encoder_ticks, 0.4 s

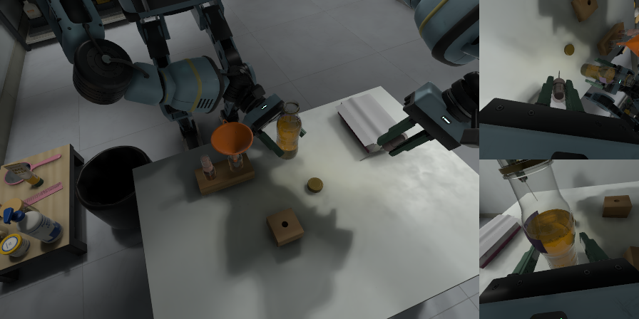R joints 96 -1 -118 84 -20 -71 -70, 515 129 53, 84 38 -38, 41 -91 0, 76. L joints 106 25 -56 36 87 -95 -46, 660 269 138, -23 -45 -86, -73 -51 46, 23. Torso joints 163. Base. Camera 862 -95 565, -56 14 -82, 35 93 -8
3142,2034,704,3005,1818,1240,1257,76,3253,2331,1414,2461,3034,964,1524,23,163,0,0,2048

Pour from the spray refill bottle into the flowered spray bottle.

3142,2032,706,2998,1819,1246,1257,76,3254,2331,1414,2461,3034,963,1523,13,163,0,0,2048
